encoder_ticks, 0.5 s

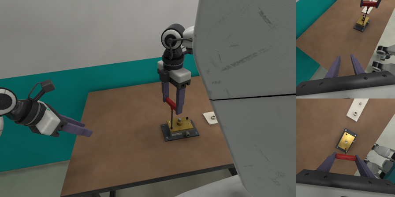R joints 121 9 -111 69 -56 87 129, 513 -38 189, 0 0 -100, -97 -25 0, 77. L joints 56 61 -25 101 93 -97 157, 496 299 181, 30 -44 -85, -83 -56 0, 42. Torso joints 255. Base. Camera 76 136 586, 78 -15 -61, -24 -97 -8
3419,2149,781,2833,1406,3040,3520,77,2689,2737,1765,3194,3112,942,3832,42,255,0,0,2048

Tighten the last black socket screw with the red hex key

3405,2167,866,2789,1360,3127,3016,67,2689,2737,1765,3194,3112,942,3832,42,255,0,0,2048
